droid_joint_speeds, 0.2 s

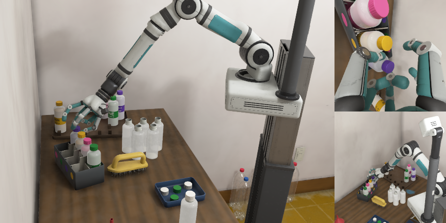R joints -15 53 92 108 23 -68, 739 279 152, 51 52 -69, 86 -40 33, 62, tips 0 -31 145, 55 -17 147, 34 46 146, -19 24 148, 20 7 93. Torso joints 889. Base. Camera 226 1565 854, 11 -90 -41, -99 -15 6

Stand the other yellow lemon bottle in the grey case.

[0.00, 0.00, 0.01, 0.02, 0.00, -0.02, 0.62, 0.000, 0.000, 0.000, 0.000, 0.000, 0.000, 0.000, 0.000, 0.000, 0.006, -0.002, -0.006, 0.000, 0.000, 0.000, 0.000, 0.000, 0.000, 0.00]
